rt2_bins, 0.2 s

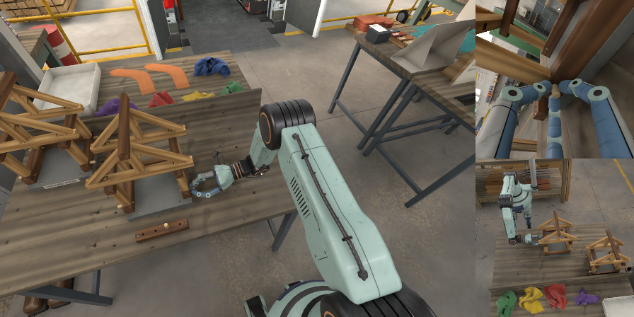R 473 223 828, -2 99 -15, 0 -15 -99, 13, tips 0 -13 146, 13 8 146, -13 7 146. Base. Head -17 53. Camera 43 188 1526, 58 -18 -80, -30 -96 0

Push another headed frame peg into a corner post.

0 128 128 128 128 128 128 209 128 124 128 130 129 129 126 130 128 128 128 128 128 128
